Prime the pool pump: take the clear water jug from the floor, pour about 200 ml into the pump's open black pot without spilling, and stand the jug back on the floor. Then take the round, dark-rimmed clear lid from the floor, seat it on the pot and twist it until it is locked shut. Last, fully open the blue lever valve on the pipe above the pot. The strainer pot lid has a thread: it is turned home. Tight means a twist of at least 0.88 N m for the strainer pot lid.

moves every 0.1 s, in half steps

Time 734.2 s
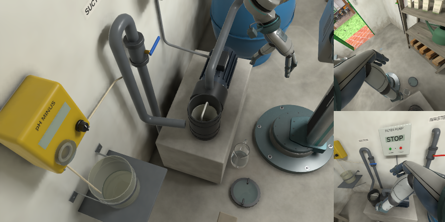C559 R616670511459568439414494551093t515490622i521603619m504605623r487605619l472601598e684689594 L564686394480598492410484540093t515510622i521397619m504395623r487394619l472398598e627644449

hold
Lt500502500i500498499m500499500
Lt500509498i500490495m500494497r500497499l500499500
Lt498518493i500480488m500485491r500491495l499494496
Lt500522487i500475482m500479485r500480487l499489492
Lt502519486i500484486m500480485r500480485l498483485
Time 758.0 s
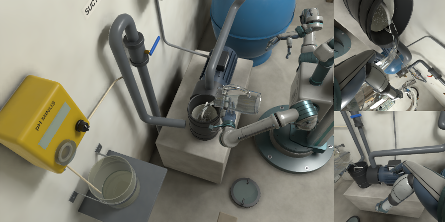C559 R615800511459568439414494551093t515490622i521603619m504605623r487605619l472601598e684819594 L540801443512450586500414450093t516507623i522397619m503399623r487395618l470395595e618777404

hold
hold
hold
hold
hold
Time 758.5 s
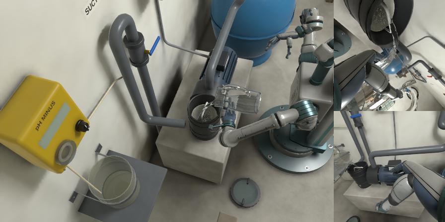C559 R615800511459568439414494551093t515490622i521603619m504605623r487605619l472601598e684819594 L540801443512450586500413450093t515507623i521397619m503399623r487395618l470394595e618777404

Lt508463499i498512503m501513501r500510503l501501501
hold
hold
hold
Lt507464499m501514501
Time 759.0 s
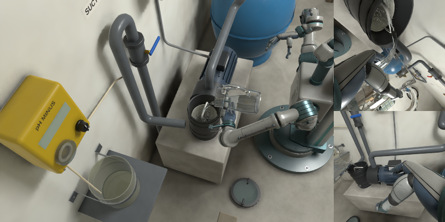C559 R615800511459568439414494551093t515490622i521603619m504605623r487605619l472601598e684819594 L540801443512450586500413450093t515506623i521396619m504399623r487394618l471393595e618777404

hold
hold
hold
hold
Lt506465499r499511503
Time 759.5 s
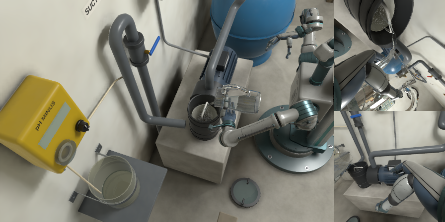C559 R615800511459568439414494551093t515490622i521603619m504605623r487605619l472601598e684819594 L540801443512450586500413450093t515506623i521396619m504399623r487394618l471393595e618777404

hold
L502496503500500496500
L504498502500500500500
L506500501501500506500e498498508
L510504501501500513500
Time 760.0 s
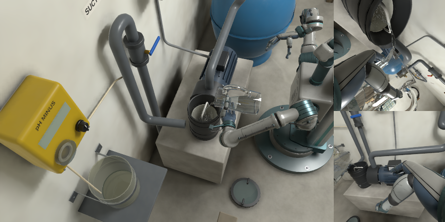C559 R615800511459568439414494551093t515490622i521603619m504605623r487605619l472601598e684819594 L541801443514450585504414449093t515506623i521396619m504399623r487394618l471393595e618777405

L513508501503500520500
L512510500503500524500t506465500l501503502
L509510499504502526500
L507498500503502524500
L503486498502502522500e496498505
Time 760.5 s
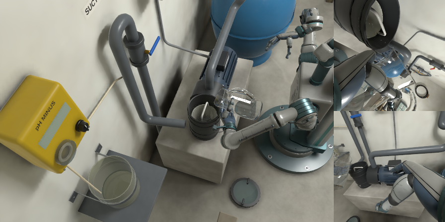C559 R615800511459568439414494551093t515490622i521603619m504605623r487605619l472601598e684819594 L544804442528452583526420445093t513506623i521397619m504399623r487394618l472393594e617777406

L502482499501502516500
L500488500499502510500t510464500i499510503
L501490502499502503500
hold
hold
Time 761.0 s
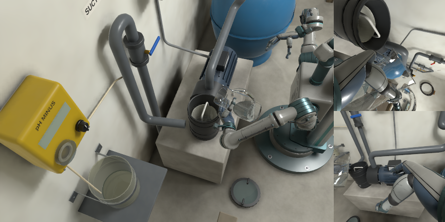C559 R615800511459568439414494551093t515490622i521603619m504605623r487605619l472601598e684819594 L544802442535455582535425444093t512507623i521397619m504399623r487394618l472393595e616777406

hold
Lt511464500i498510503r498511503l500504503
hold
Lt512464500i498509503l500507504
Lr499510503l501509505
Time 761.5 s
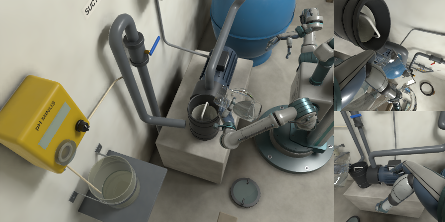C559 R615800511459568439414494551093t515490622i521603619m504605623r487605619l472601598e684819594 L544802442535455582535425444093t514507623i520397619m503400623r486395618l471394595e617777406

hold
Lt509463500l501504502
hold
hold
Lt507463500i499509503l501503502
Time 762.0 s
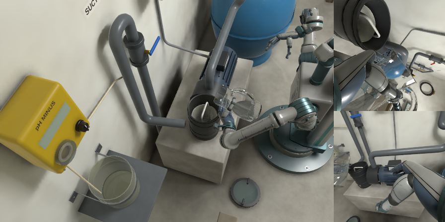C559 R615800511459568439414494551093t515490622i521603619m504605623r487605619l472601598e684819594 L544802442535455582535425444093t515507623i520397619m503400623r486395619l471396596e617777406

hold
hold
hold
hold
hold
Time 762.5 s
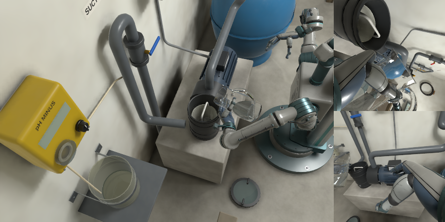C559 R615800511459568439414494551093t515490622i521603619m504605623r487605619l472601598e684819594 L544802442535455582535425444093t514507623i520397619m503400623r486395619l471395596e617777406

hold
hold
hold
hold
hold
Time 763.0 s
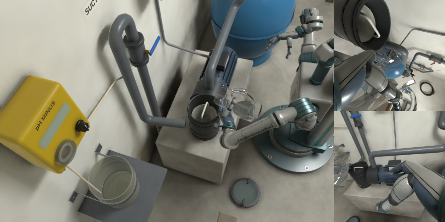C559 R615800511459568439414494551093t515490622i521603619m504605623r487605619l472601598e684819594 L544802442535455582535425444093t514507623i520397619m503400623r486395619l471395596e617777406

hold
hold
Lr500509503l500504502
hold
hold
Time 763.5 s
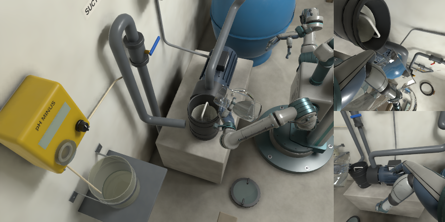C559 R615800511459568439414494551093t515490622i521603619m504605623r487605619l472601598e684819594 L544802442535455582535425444093t514507623i520397619m503400623r486394619l471395596e617777406

hold
hold
hold
hold
hold
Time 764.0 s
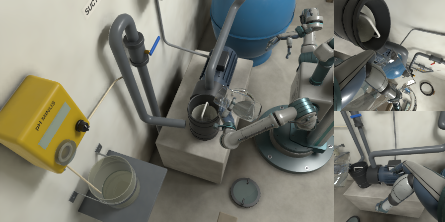C559 R615800511459568439414494551093t515490622i521603619m504605623r487605619l472601598e684819594 L544802442535455582535425444093t513507623i520397619m503400623r486394619l471396596e617777406

hold
hold
hold
hold
hold
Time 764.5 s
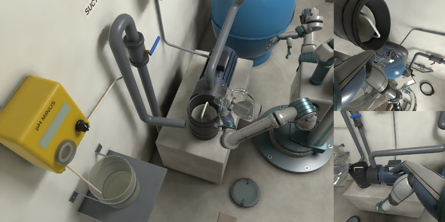C559 R615800511459568439414494551093t515490622i521603619m504605623r487605619l472601598e684819594 L544802442535455582535425444093t513507623i520397619m503400623r486394619l471396596e617777406

hold
Lt510463500i500508503l499504503
hold
hold
hold
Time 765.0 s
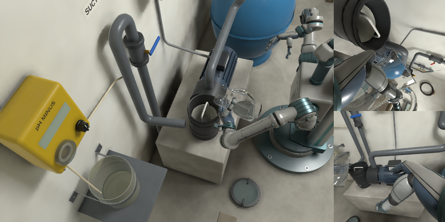C559 R615800511459568439414494551093t515490622i521603619m504605623r487605619l472601598e684819594 L544802442535455582535425444093t514507623i520397619m503400623r487395619l470395596e617777406

hold
hold
hold
hold
hold
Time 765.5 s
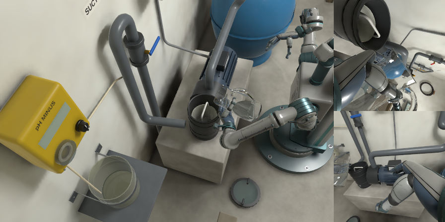C559 R615800511459568439414494551093t515490622i521603619m504605623r487605619l472601598e684819594 L544802442535455582535425444093t514507623i520397619m503400623r487395619l470395596e617777406

hold
L511502495500500500500t508463500l501505503
L520514487503500508500
L536530475503500517500
L547544466506502525500
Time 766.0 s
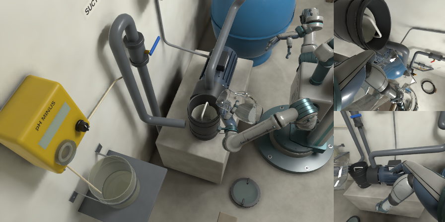C559 R615800511459568439414494551093t515490622i521603619m504605623r487605619l472601598e684819594 L548807439539456581541430442093t515507623i521397619m504400623r487395619l471395596e618777405

L554550459509502530500e501504487
L556554458507502531500
L556558461506500532500
L556564461507500533500
L549574462506498532500e471518488
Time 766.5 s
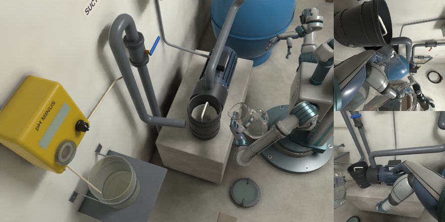C559 R616800511459568439414494551093t515490622i521603619m504605623r487605619l472601598e684819594 L563824427552465578562453437093t514507623i520397619m503400623r486395619l471395596e617779401

L543580466505494530500t507463500l501505503e459522495
L539588471504492528500e449530494
L530590476502490525500e444538493
L524596482500488523500e436548493
L519598488499486522500
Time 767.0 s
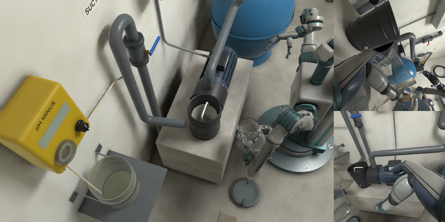C559 R616800511459568439414494551093t515490622i521603619m504605623r487605619l472601598e684819594 L572850419553477582578476443093t515508623i520397619m503400623r486395619l470396597e603788399

L515598490498484520500
L514598492498482520500t505462500m501512501r501508502e462566462
L515600493499480517500e470572455
L514602496499476517500e468578461
L513598501498470515500e471582469
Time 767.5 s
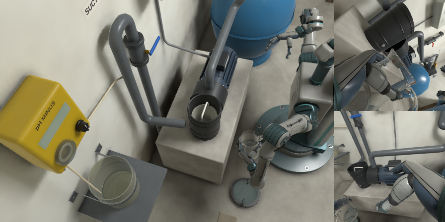C559 R615800511459568439414494551093t515490622i521603619m504605623r487605619l472601598e684819594 L575879417539486591591493459093t515508623i520398619m503401623r486396619l470396597e591807389

L515594505496468512500e479582471
L515586509495466508500e487578472
L513576513497464507500t504462499l502504502e492574476
L511568517496462505500e500570477
L509560518496464500500e511564472
